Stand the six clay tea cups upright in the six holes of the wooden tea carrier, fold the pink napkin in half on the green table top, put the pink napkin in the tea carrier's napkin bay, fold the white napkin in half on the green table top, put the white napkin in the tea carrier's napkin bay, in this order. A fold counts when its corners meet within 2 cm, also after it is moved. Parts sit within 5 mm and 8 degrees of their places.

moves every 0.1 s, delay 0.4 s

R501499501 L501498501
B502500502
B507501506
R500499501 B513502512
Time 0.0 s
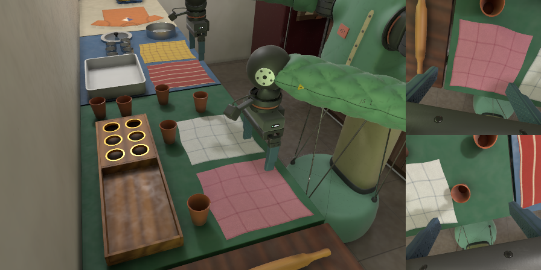C537 R496618535500600500470500595110e519577659 L534621393500600500470500595110e656582360

B519503517
B524503521
B527504523
B529504525
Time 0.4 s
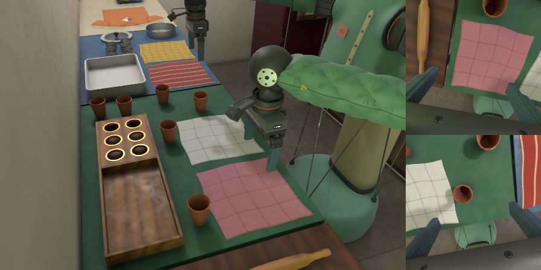C537 R494618532500600500469500595110e517577657 L535620391500600500469500595110e656582359

B528504525
B527504524
B523503520
B518502516
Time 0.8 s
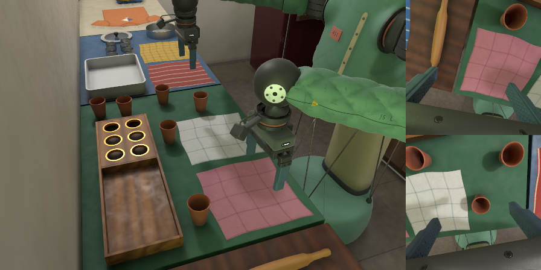C537 R486618515500600500463500593110e502577642 L536621376500600500462500593110e659582354

B511502511
L501497503
hold
hold
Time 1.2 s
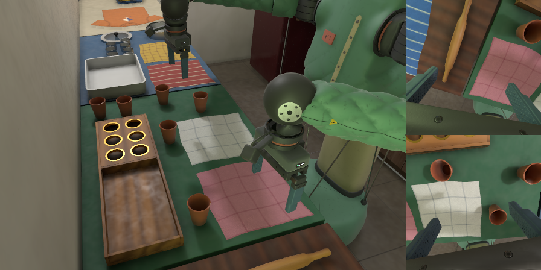C537 R480618497500600500456500590110e486577625 L539621362500600500456500590110e663582348

hold
hold
hold
hold
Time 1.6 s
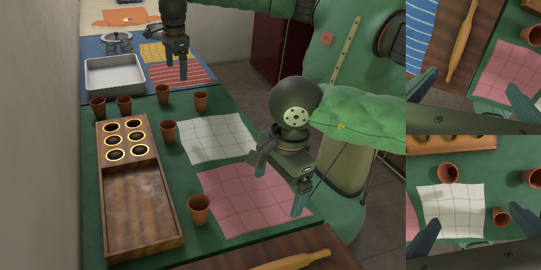C537 R479618494500600500455500589110e482577620 L540620360500600500455500589110e665582346

hold
hold
hold
R503504506500504500476 L507498495
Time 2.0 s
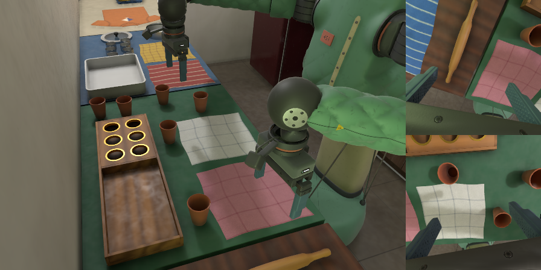C537 R479618494500600500455500589110e482577620 L539621360500600500455500589110e664582346

R507509511500509500500 L515499488
R511514516500513500500 L525498479
R513517519500516500500 L531497474
R514519521500517500500 L528497476
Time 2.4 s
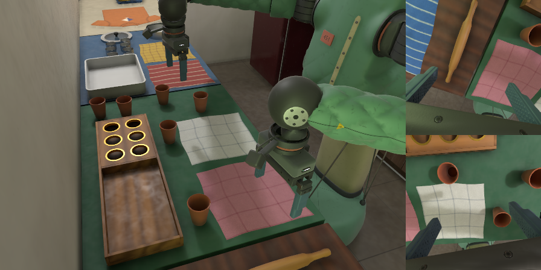C537 R479618494500600500456500590110e482577620 L540621360500600500455500589110e664582346

R514520521500517500500 L520498484
R513520521499518500500 L509499493
R513521521499518500500
R514520521500517500500
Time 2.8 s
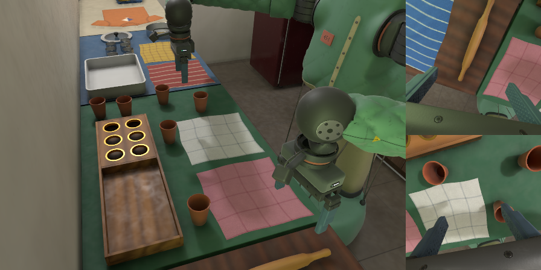C537 R484625501500600501475499597086e484580626 L551621350500600500455500589110e675583346

R514519521500517500500e505508515
R515520521500518500500e506506514
R514519520500517500500e506508514
R514519521500517499500 Le494497500
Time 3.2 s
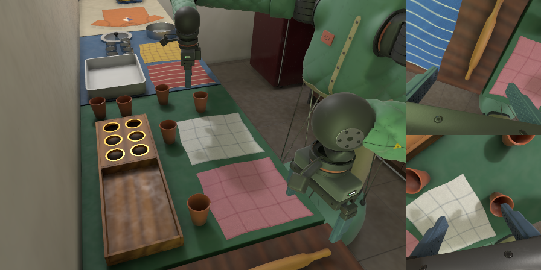C537 R489635510500600500502500600086e486585635 L554621347500600500455500589110e680584347

R513519521500517499500
R511516517500514500500
R509511513500511500500
R505505507500506500500
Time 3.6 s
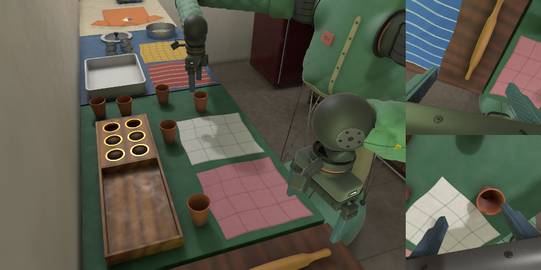C537 R495644518500600500527500596086e490587643 L554621347500600500455500589110e680584347

hold
hold
hold
hold
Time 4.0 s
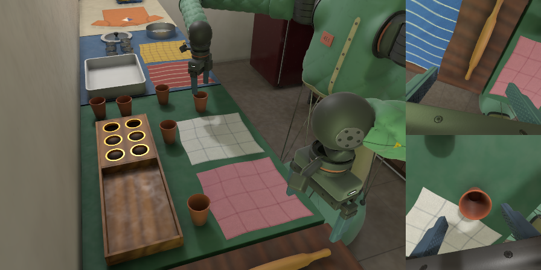C537 R499650525500600500546500589086e493591650 L554621347500600500455500589110e680583347

hold
R501499502 L501497502
R501498502 L501496503
hold
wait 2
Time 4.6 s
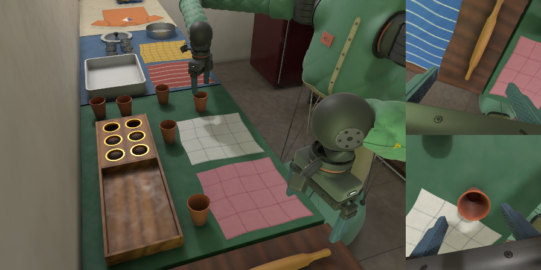C537 R499650525500600500546500589086e493591651 L554621347500600500455500589110e680583347

R500505502
R501513502
R501522502
R501528501
R500525501
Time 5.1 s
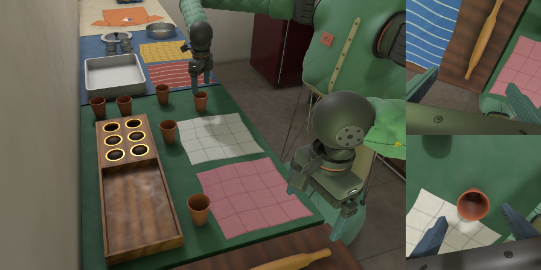C537 R500650525500600500546500589086e493591651 L554620347500600500455500589110e680582347

R501517501
R501508501
hold
hold
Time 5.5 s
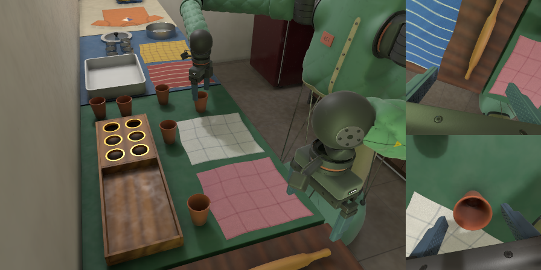C537 R500657525500600500546500589086e493596651 L554620347500600500455500589110e680583347

R500499502500500500467
hold
hold
R501499501
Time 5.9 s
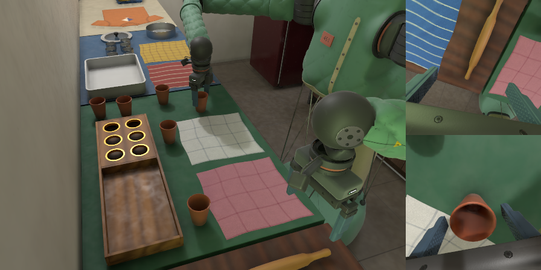C537 R500664525500600500546500589086e493598651 L554620347500600500455500589110e680582347

hold
hold
R501498501
R501491501499500500490
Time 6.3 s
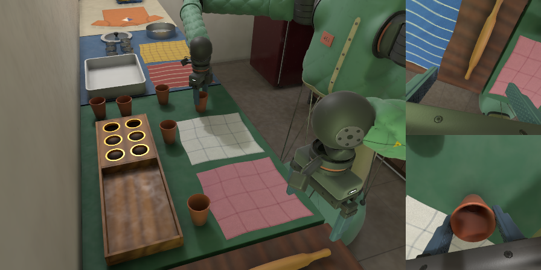C537 R500664525500600500546500589061e493598651 L554620347500600500455500589110e680582347

R499481500
R494468496e496487492
R487458490e492482487 Le493502499
R477465481e488484475 L501498501
R466477472 Le493503500
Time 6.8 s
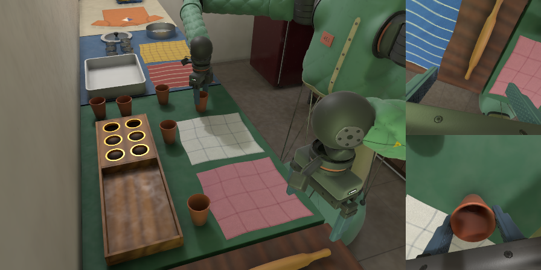C537 R500663525500600500546500589060e493597651 L554620347500600500455500589110e680583347

R460487467
R458495466
R459499467e486499460
R459499467 Le493503499
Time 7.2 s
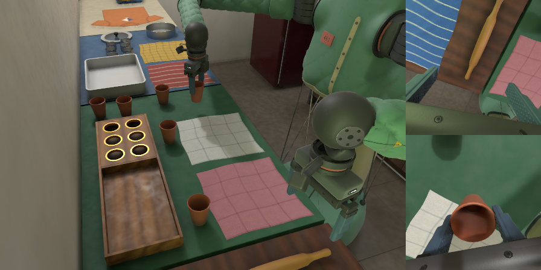C537 R494649520500600500546500589060e491591647 L555621347500600500455500589110e680583347

R460498467
R459500466
R458499466
R457499466
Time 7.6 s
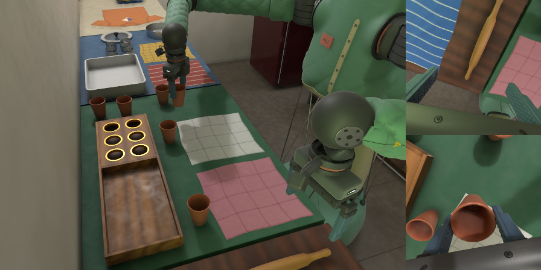C537 R476646505501600500546499589060e485590631 L554620347500600500455500589110e680582347

R459499467
R459499466
R459499466
R459500466
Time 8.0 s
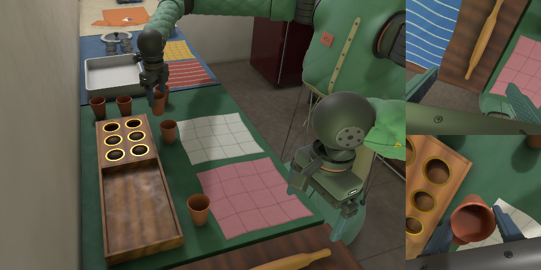C537 R458646490501600500546500589060e481589615 L554620347500600500455500589110e680583347

R459501467
R462504470
R476509482
R490513493
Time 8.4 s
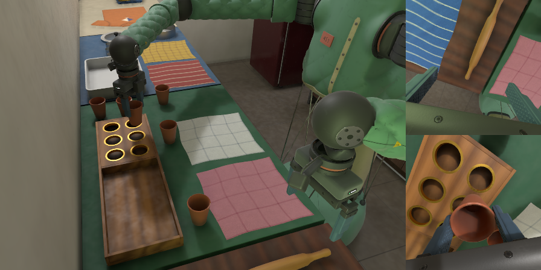C537 R441645475501600500546500589060e479590596 L554620347500600500455500589110e680583347

R497509501
R500503502
hold
hold
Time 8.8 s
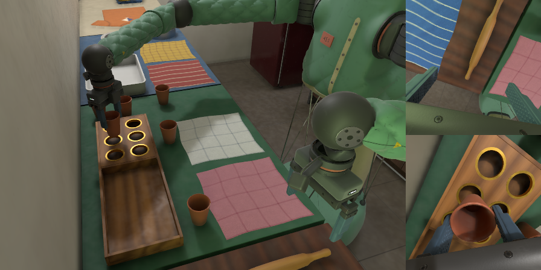C537 R426648462501600500546500589060e479591578 L554620347500600500455500589110e680583347

hold
hold
R500504502
R500510502
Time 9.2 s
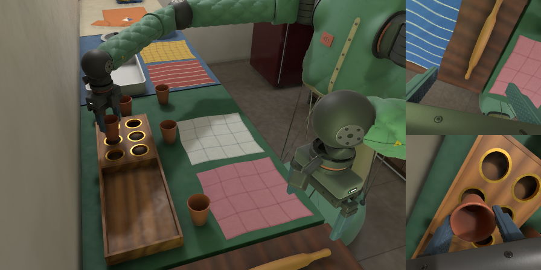C537 R425650462500600500546500589060e479592577 L554620347500600500455500589110e680583347

R500516502
R500518501
R500517501
R501513501500500500516
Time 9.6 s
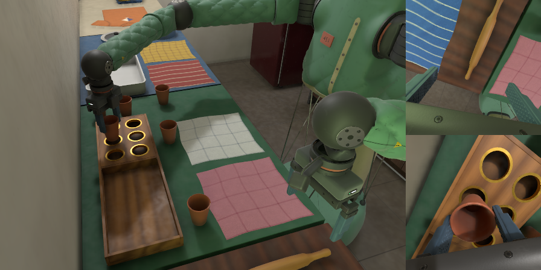C537 R425651461500600500546500589060e479593577 L554620347500600500455500589110e680583347

R501505502
R501500502
hold
hold
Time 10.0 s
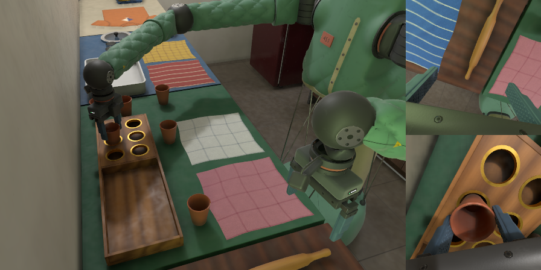C537 R424659462500600500546500589060e480596577 L554620347500600500455500589110e680583347

hold
R500491501
R500482501
R500468503
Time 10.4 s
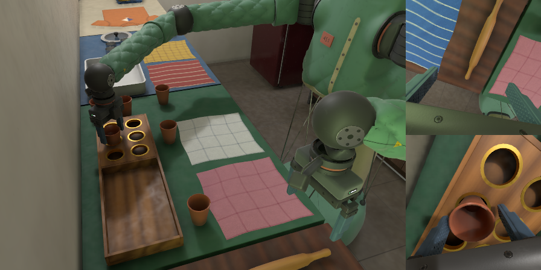C537 R425661462500600500546500589076e480597577 L554620347500600500455500589110e680583347

R498460509500500500510e499482495
R490466523
R483482537
R477494547
R478500547
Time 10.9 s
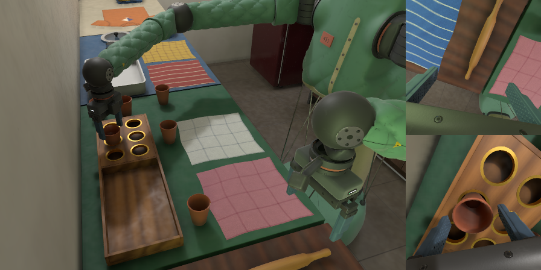C537 R424655462500600500546500589076e480594577 L554620347500600500455500589110e680583347

R478502546
R479501546
R478501547
R478502547
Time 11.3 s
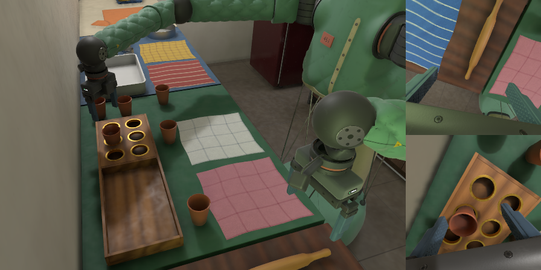C537 R417645476500600500546500589086e479589588 L554620347500600500455500589110e680583347

R478502546
R480502543
R486505531
R493507517
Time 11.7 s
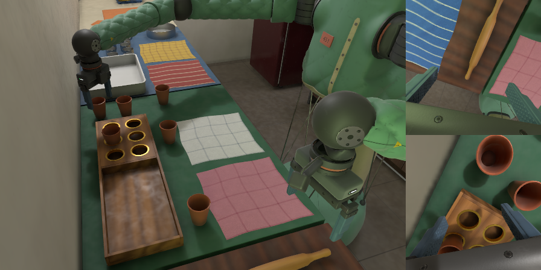C537 R408647495500600500546500589086e479590601 L555620347500600500455500589110e680583347

R498505506
hold
hold
hold
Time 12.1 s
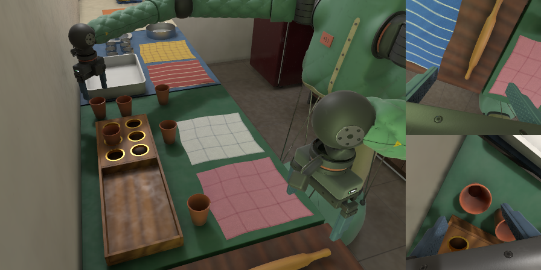C537 R399648512500600500546500589086e480591610 L554620347500600500455500589110e680583347

R501505502
R501513502
R500522501
R500527501
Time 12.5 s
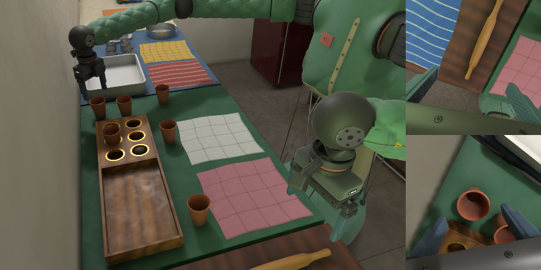C537 R398650513500600500546500589086e480592611 L554620347500600500455500589110e680583347

R501525501
R501517501
R501507501
hold
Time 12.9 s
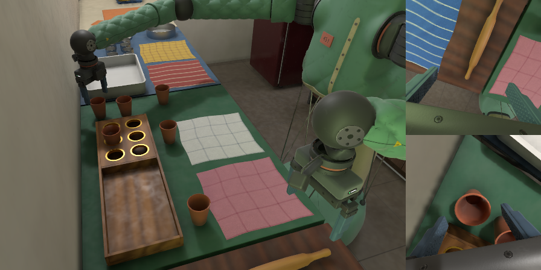C537 R398656513500600500546500589086e480594611 L554620347500600500455500589110e680583347

hold
hold
R500499501500501500467
hold
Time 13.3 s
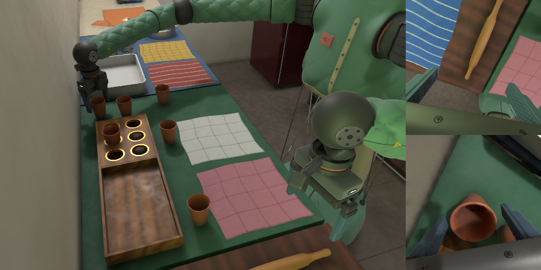C537 R398664513500600500546500589086e481598610 L554620347500600500455500589110e680583347

hold
R501498502
hold
hold
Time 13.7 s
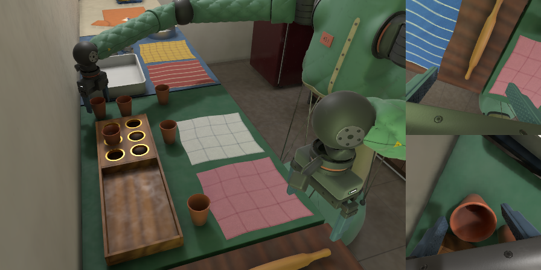C537 R398664513500600500547500588086e481598610 L554620347500600500455500589110e680583347

R500497501
R501490501500500500492e499496491
R502481500
R505467494
R509459487
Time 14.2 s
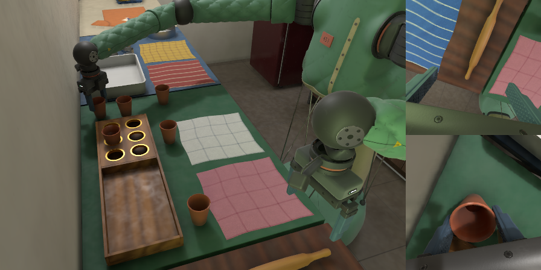C537 R398664513500600500547500588060e481598610 L554620347500600500455500589110e680583347

R517463474
R523476463
R527490457
R528495455
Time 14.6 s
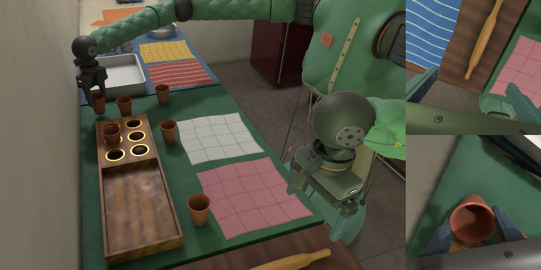C537 R399657512500600500547500588059e480594611 L554620347500600500455500589110e680583347

R528500456
R525503462
R517508474
R507512490
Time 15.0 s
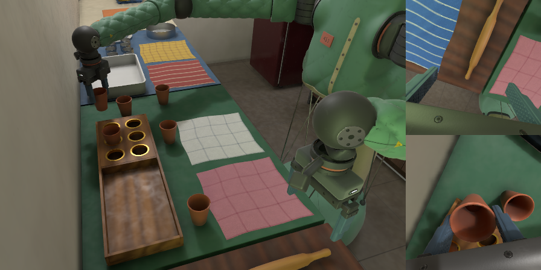C537 R408646498500600500547500588059e479589603 L555620347500600500455500589110e680583347

R503509499
hold
hold
hold
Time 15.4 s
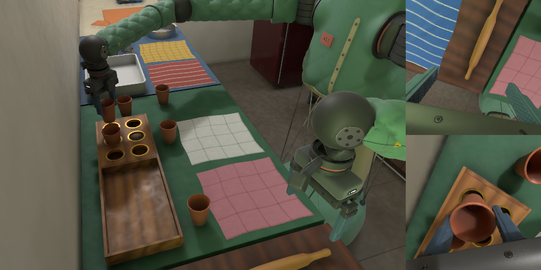C537 R418648481500600501547500588059e479591593 L554620347500600500455500589110e680583347

hold
R500499501
R500502501
R500508502
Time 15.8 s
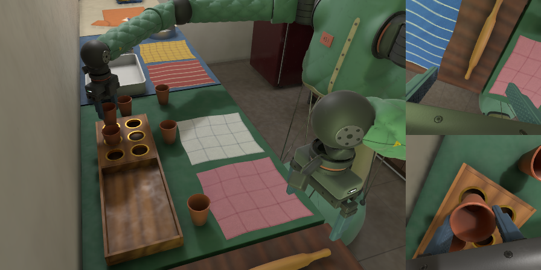C537 R419651481500600500547500588059e479592593 L554620347500600500455500589110e680583347

R500513502
R500517501
R501517501
R501515501500499501500
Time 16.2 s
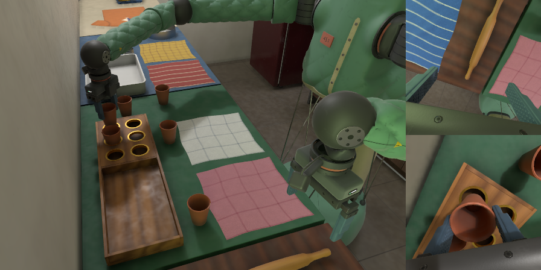C537 R419651480500600500547500588059e479592593 L554620347500600500455500589110e680583347

R500510501500499501516
R500503501
hold
hold
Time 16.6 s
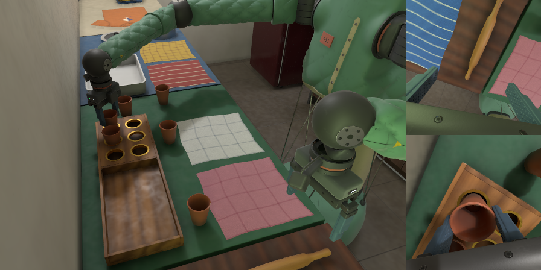C537 R418658480500600500547500588059e479596593 L554620347500600500455500589110e680583347

hold
hold
R501491501
R501482502
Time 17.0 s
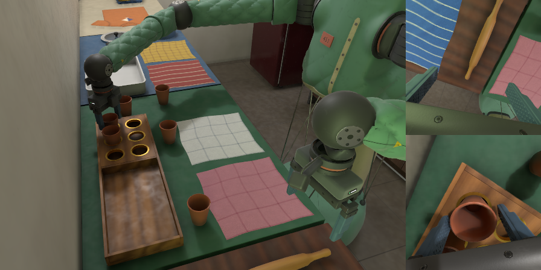C537 R418661480500600500546500589075e479597592 L554620347500600500455500589110e680583347

R501468504e499485494
R502460510499500500510e499482501
R505467525
R508484542
R508496550
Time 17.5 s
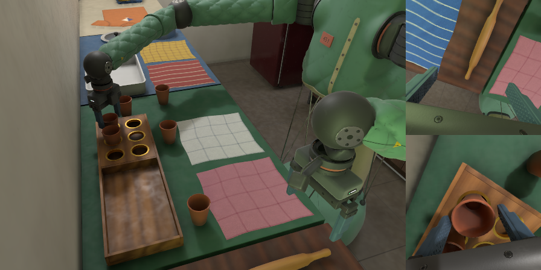C537 R418658480500600500546500589075e479595593 L554620347500600500455500589110e680583347

R508501551
R508504550
R508504546
R506506533
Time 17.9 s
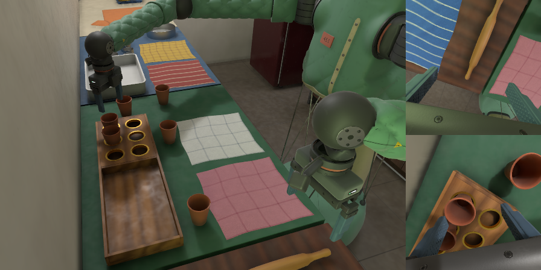C537 R420646491499600500546501589085e479589604 L554620347500600500455500589110e680583347

R504507518
R502505507
hold
hold
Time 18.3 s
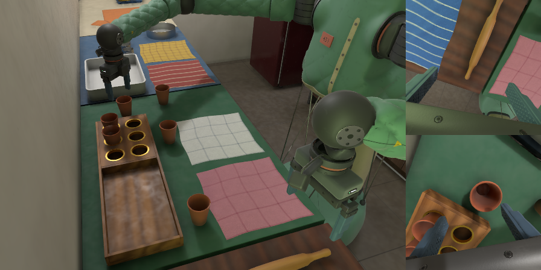C537 R423648511499600499546501589085e483590624 L554620347500600500455500589110e680583347

hold
R501505501
R501513501500501500500
R500523501
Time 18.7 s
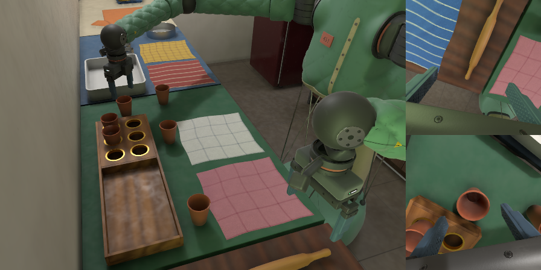C537 R424650516500600500546501589085e484591629 L554620347500600500455500589110e680583347

R500527501
R501524501
R501517501
R500507501
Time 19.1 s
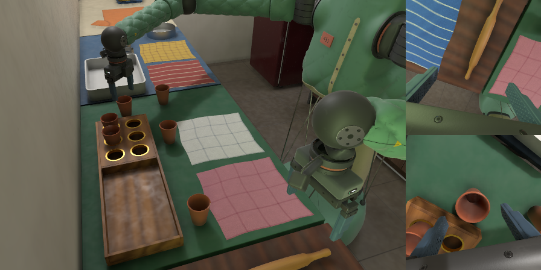C537 R424653516500600500546500589085e484593628 L554620347500600500455500589110e680583347

hold
hold
R501499501500500500467
hold
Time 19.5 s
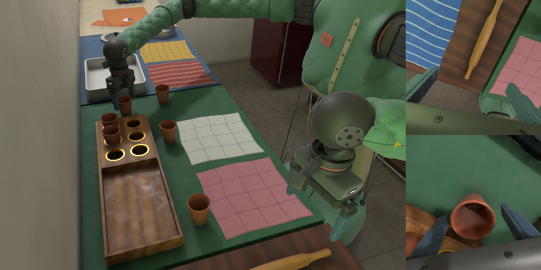C537 R424663516500600500547500588085e484597628 L554620347500600500455500589110e680583347

hold
hold
hold
hold
